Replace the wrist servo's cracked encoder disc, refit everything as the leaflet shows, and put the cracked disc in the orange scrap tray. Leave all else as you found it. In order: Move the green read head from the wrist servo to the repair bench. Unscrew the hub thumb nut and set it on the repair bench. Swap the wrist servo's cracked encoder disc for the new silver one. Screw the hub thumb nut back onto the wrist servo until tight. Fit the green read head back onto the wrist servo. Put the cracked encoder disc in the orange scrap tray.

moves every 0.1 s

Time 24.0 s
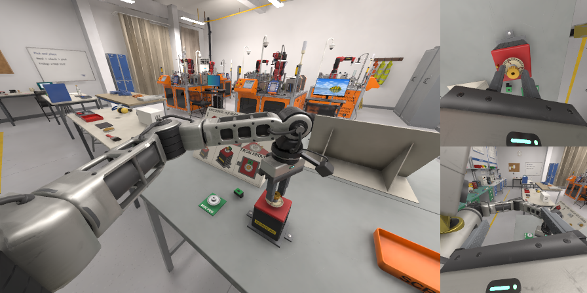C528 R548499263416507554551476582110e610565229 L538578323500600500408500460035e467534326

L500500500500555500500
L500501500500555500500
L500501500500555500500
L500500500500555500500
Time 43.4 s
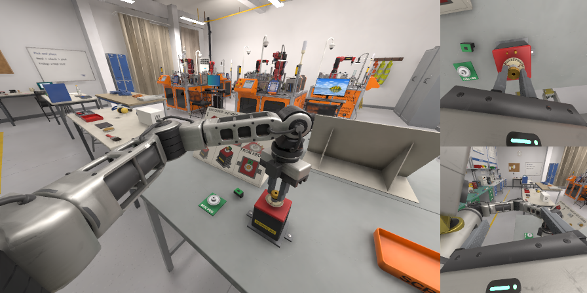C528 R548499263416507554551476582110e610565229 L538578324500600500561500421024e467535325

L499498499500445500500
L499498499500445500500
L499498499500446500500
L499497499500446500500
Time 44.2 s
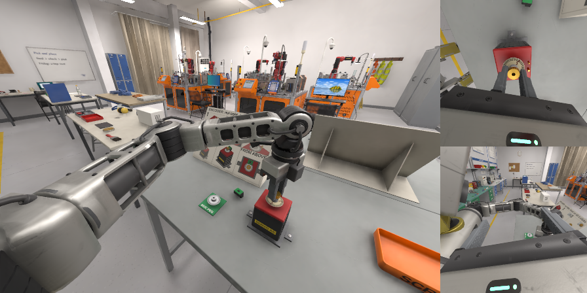C528 R548499263416507554551476582110e610565229 L538578324500600501576500565024e467535325

L500497499500449500500
L500497499500468500500
L500497499500488500500
hold
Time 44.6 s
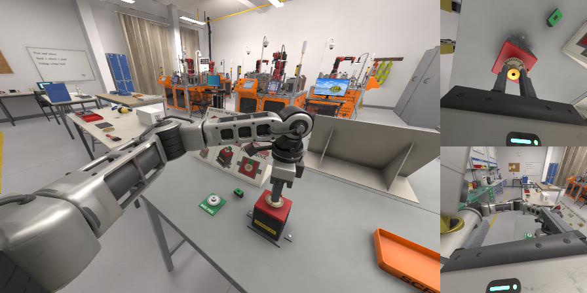C528 R548499263416507554551476582110e610565229 L538578324500600500536500593024e467535325

hold
L500500499
hold
hold
hold
L500500500
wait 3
L500500500500500500511
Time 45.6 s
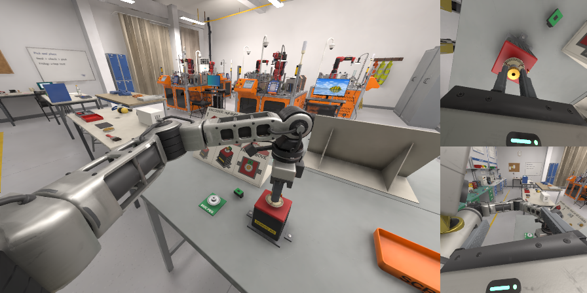C528 R548499263416507554551476582110e610565229 L538578324500600501536500593024e467535325

hold
hold
L500499500500514500500
L500498500500536500500
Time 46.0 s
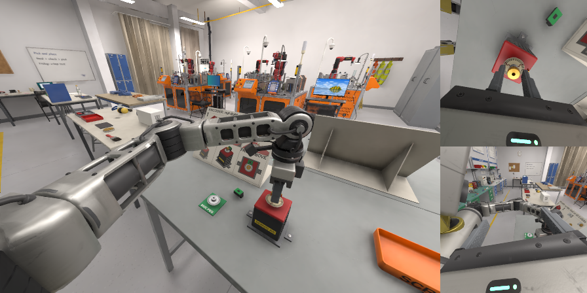C528 R548499263416507554551476582110e610565229 L538578324500600501543500590035e467535326

L500498500500550500500
L500499500500554500500
L500500500500555500500
L500500500500555500500
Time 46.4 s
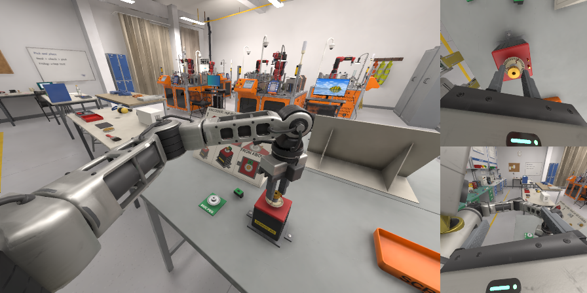C528 R548499263416507554551476582110e610565229 L538577324500600500594500535035e467534326

L500500500500555500500
L500500500500555500500
L500500500500555500500
L500500500500554500500
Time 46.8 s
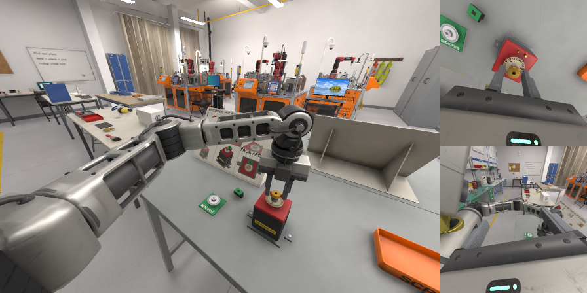C528 R548499263416507554551476582110e610565229 L538577324500600500590500456035e467534326

L500500500500554500500
L500500500500555500500
L500500500500555500500
L500501500500555500500
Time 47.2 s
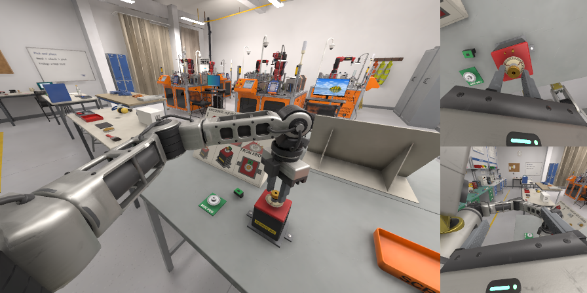C528 R548499263416507554551476582110e610565229 L538577324500600500539500408035e467534326

L500501500500555500500
L500500500500555500500
L500500500500555500500
L500500500500555500500
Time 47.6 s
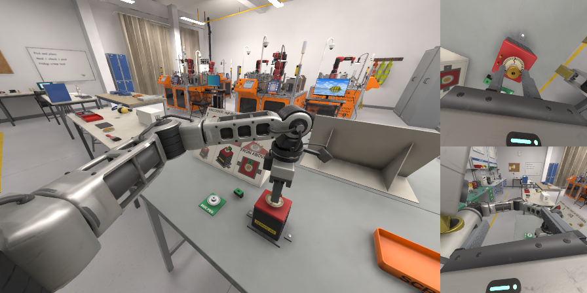C528 R548499263416507554551476582110e610565229 L538577324500600500451500413035e467534326

L500500500500555500500
L500500500500555500500
L500500500500555500500
L500500500500554500500
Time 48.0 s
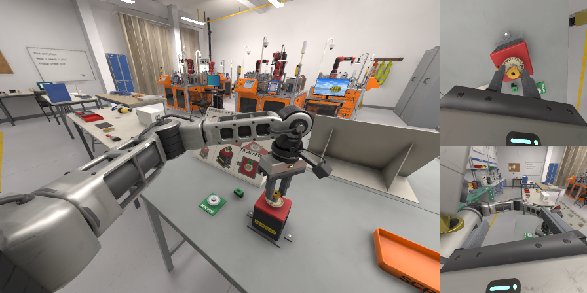C528 R548499263416507554551476582110e610565229 L538577324500600500403500476035e467534326

L500500500500554500500
L500500500500555500500
L500501500500555500500
L500501500500555500500
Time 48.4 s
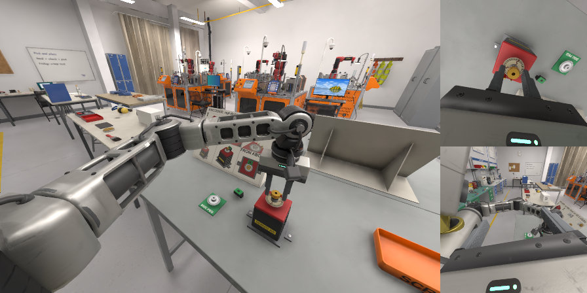C528 R548499263416507554551476582110e610565229 L538577323500600500415500553035e467534326

L500500500500555500500
L500500500500555500500
L500500500500541500500
L500500500500519500500
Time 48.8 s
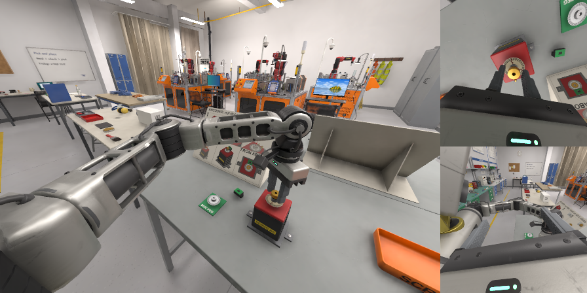C528 R548499263416507554551476582110e610565229 L538578323500600500473500596035e467534326

hold
L500500500500500500465
hold
L500500500
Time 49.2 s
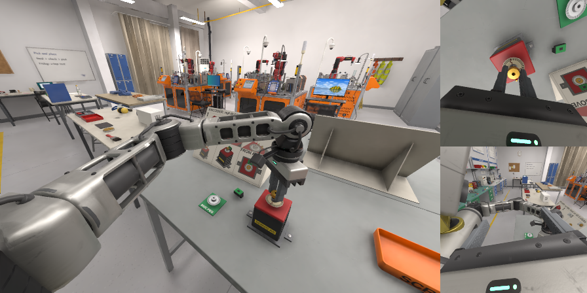C528 R548499263416507554551476582110e610565229 L538578324500600500477500597024e467534326

hold
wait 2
L500500500500478500500
L500500500500455500500
L500500500500446500500
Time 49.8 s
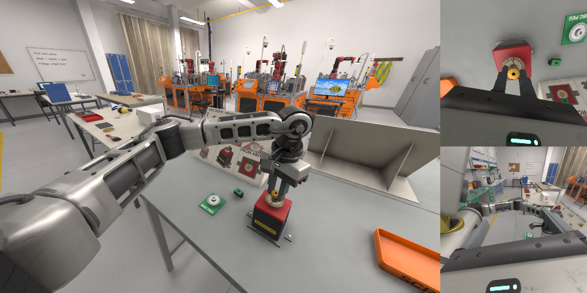C528 R548499263416507554551476582110e610565229 L538578324500600500440500580024e467534326

L500500500500446500500
L500499500500446500500
L500499500500446500500
L500499500500446500500
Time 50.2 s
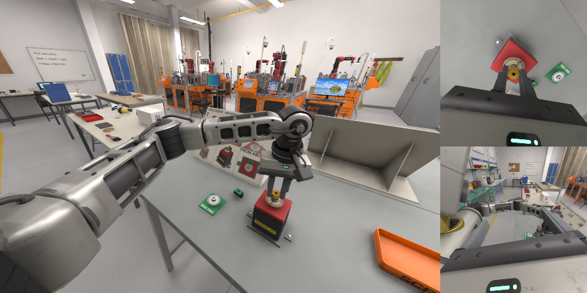C528 R548499263416507554551476582110e610565229 L538578324500600500401500512024e467534326

L500499500500445500500
L500499500500445500500
L500499500500446500500
L500499500500446500500
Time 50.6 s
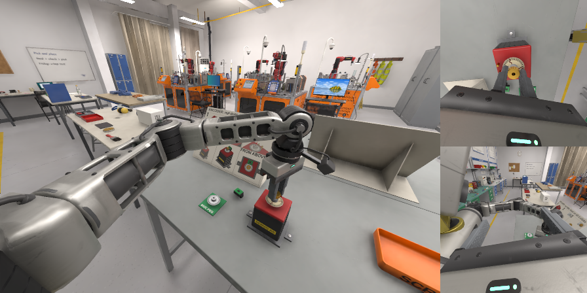C528 R548499263416507554551476582110e610565229 L538578324500600500422500437024e467534325

L499499500500446500500
L499499500500446500500
L499498500500446500500
L499498500500445500500
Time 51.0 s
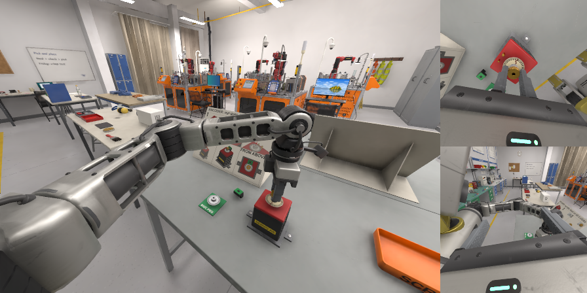C528 R548499263416507554551476582110e610565229 L538577324500600500481500402024e467535325

L499498500500445500500
L499498500500446500500
L499498500500446500500
L499498499500446500500
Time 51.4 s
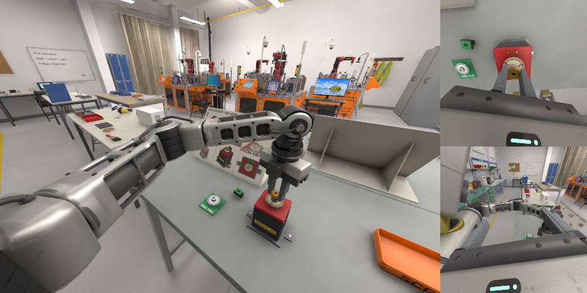C528 R548499263416507554551476582110e610565229 L538577324500600500566500425024e467535325

L499498499500446500500
L499498499500446500500
L499497499500446500500
L500497499500446500500
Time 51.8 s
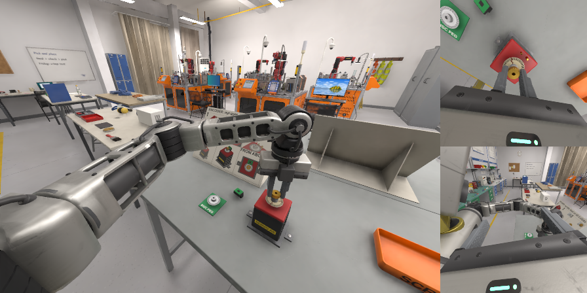C528 R548499263416507554551476582110e610565229 L538577324500600500600500494024e467535325

L500497499500445500500
L500497499500445500500
L500497499500446500500e500496501
L499499500500446500500
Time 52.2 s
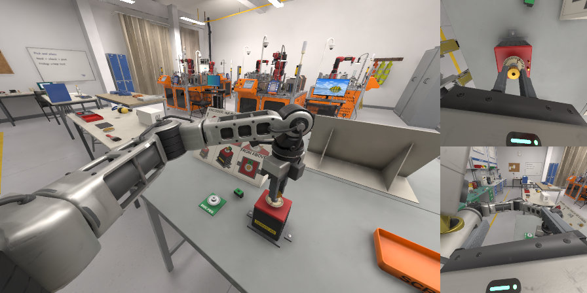C528 R548499263416507554551476582110e610565229 L538577323500600500573499568024e467535326

L499500500500450500500
L500500500500468500500
hold
L500500500500498500500
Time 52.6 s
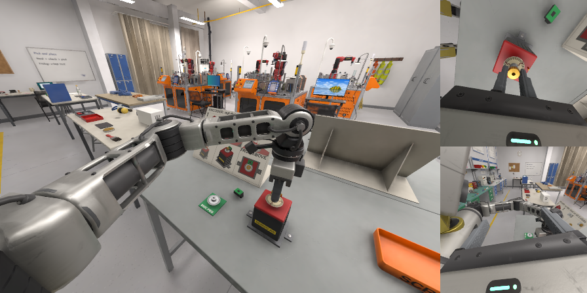C528 R548499263416507554551476582110e610565229 L538577324500600501542499591024e467534326

hold
hold
L498497500500501500500
L495493500500503500500
L487491499500508500500
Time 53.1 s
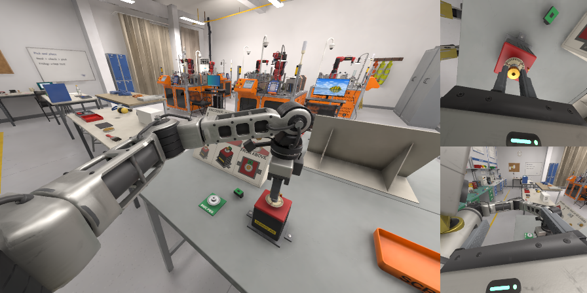C528 R548499263416507554551476582110e610565229 L536575323500600501545499589024e466534326

L479491498500512501500e480490503
L472495498500516501500e473488503
L467501498499518500500e466496503
L465507497499519500500e464505502
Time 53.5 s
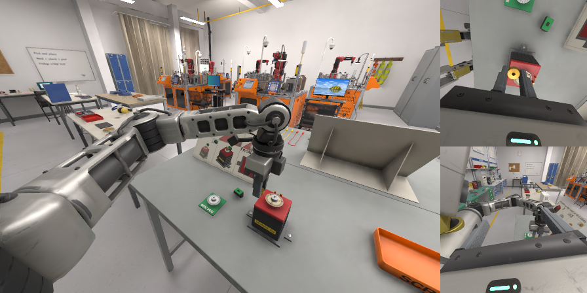C528 R548498263416507554551476582110e610565229 L524573323500600500565500576024e455531327

L466510497500519500500e465507500
L468515497500519501500e468509499
L470517498500519501500e469509497
L472520498500519500500e471508496
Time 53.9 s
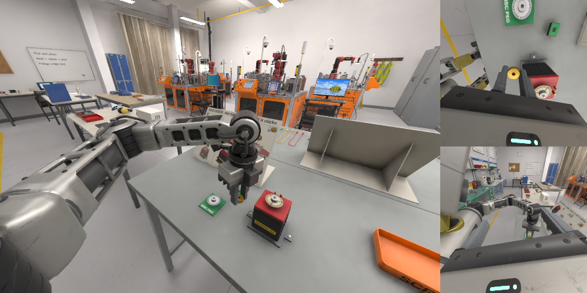C528 R547503265417507555552476582110e609569230 L510584323500600501585500553024e441538329

L474523498500519500500
L478526499500519500500
L481529499500519500500
L485531498500519500500
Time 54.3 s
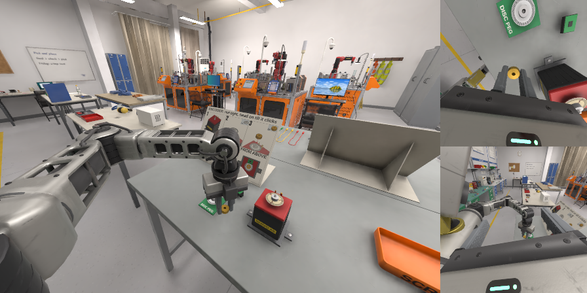C528 R548498263416507554551476582110e610564230 L501591320500600500596499528024e430538324

L488532499500519501500
L492532500500517501500
L495530500500515500500
L498525499500512499500
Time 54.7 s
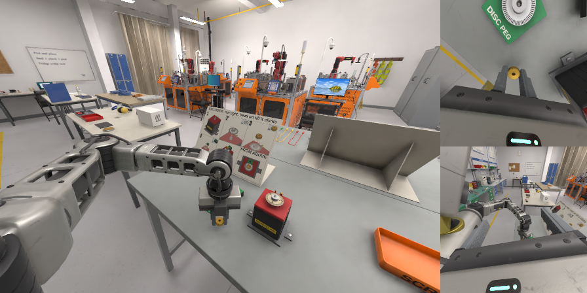C528 R548498263416507554551476582110e610564230 L498605320500600500600500504024e426544322

L499519499500507500500
L500512500500503500500
L500506501
L500502500
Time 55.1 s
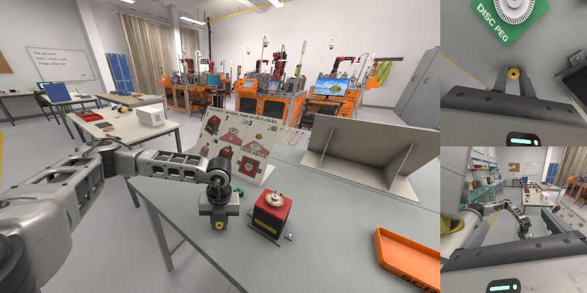C528 R548498263416507554551476582110e610564230 L498609320500600500600500499024e426546322

hold
hold
R499504506498502500460 L500501500500500500514
R498510513496505499460
R496518523493508498460 L500497500
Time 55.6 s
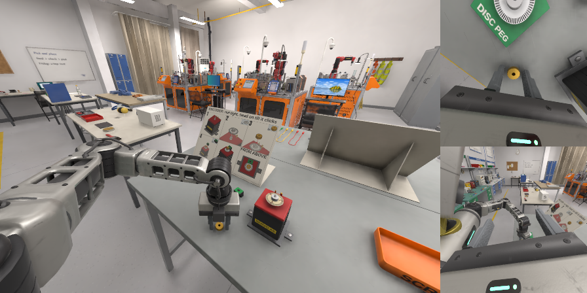C528 R547500266418509557554478581074e611564229 L498609320500600500600500499038e426546322

R495524531491511497470 L500491500501501500506
R494528535489513497500 L500484502504504499500
R494530537489514497500 L500479504506507497500
R495531537488514497500 L499479508509510496500
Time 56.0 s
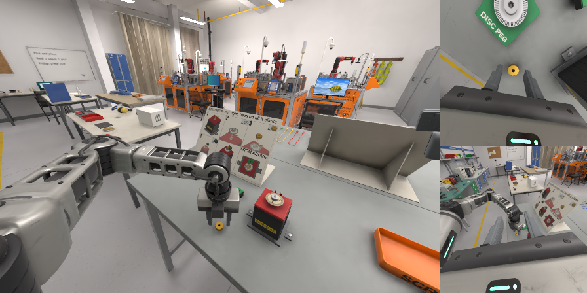C528 R544511280430522568567487573044e611564228 L498603321502600505600498493044e425544321

R495531537488514497500e497495511 L498481512512512496500
R495531537488515497500e494495516 L498484515513513495500
R494532537488515497500 L498486518513513495500
R494532536488514497500 L497488520513513495500
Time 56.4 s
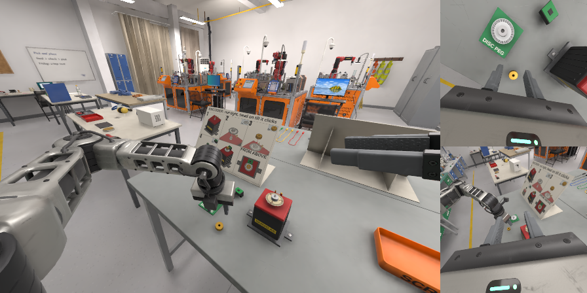C528 R542525296446537576580496559044e609562234 L497596327512597522596494474044e418540319

R495533535488514496500 L497491521513513495500
R496534534488515496500 L496493522513513495500
R496534532488515497500 L496494522512513495500
R496535531488514497500 L496496522512513495500
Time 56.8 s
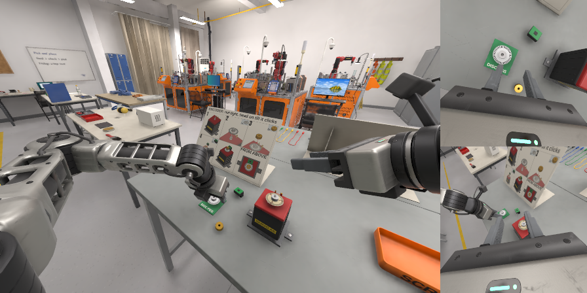C528 R540539310465553577591500541044e604560243 L495592336524590537589494455044e410540314

R496537530489514497500 L496498522513513494500
R496539527489514497500 L497501521513513494500
R497539522488514497500 L497502518512512495500
R498537517489513497500 L498503513509509497500
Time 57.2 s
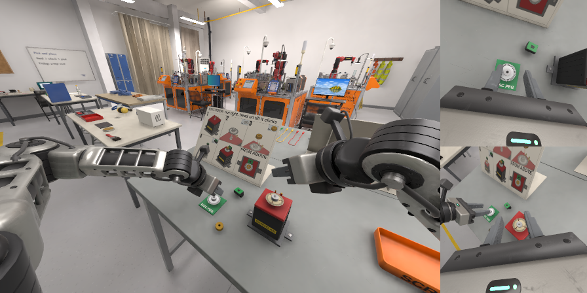C528 R538556322483568572598502522044e596561251 L494592345539580547578498438044e402540308

R499534512491511497500 L499503507505505498500
R500525506494508498500 L500502503503502499500
R501515502496504499500
R500507500498502500500 L500500500500500500500
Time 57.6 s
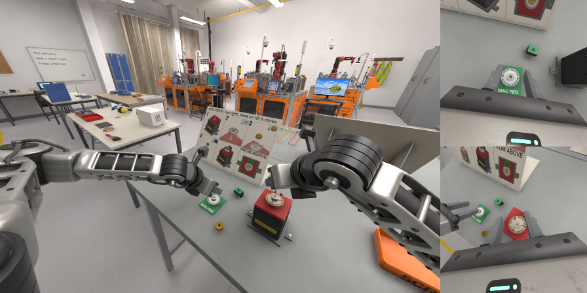C528 R538567325494575566600500509044e592563253 L494593347542576549575500434044e400540306

R500502500
R500500500
hold
hold
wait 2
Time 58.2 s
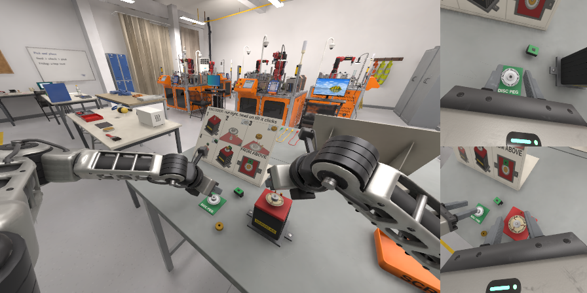C528 R538568325494575565600500509044e592563253 L493593347542576549575500434044e400540306

R500504500500500500492 L500504500500500500492
R500510500 L500509500
R500516500 L500515500
R500519500 L500518500
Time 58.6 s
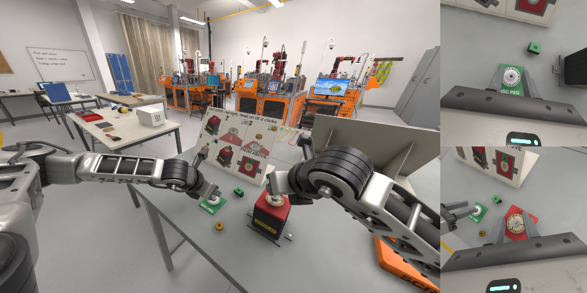C528 R538572325494575565600500509036e592565252 L494598347542576549575500434036e401541307

R500518500 L500518500
R500515500 L500515500
R500510500 L500510500
R500506500 L500506500
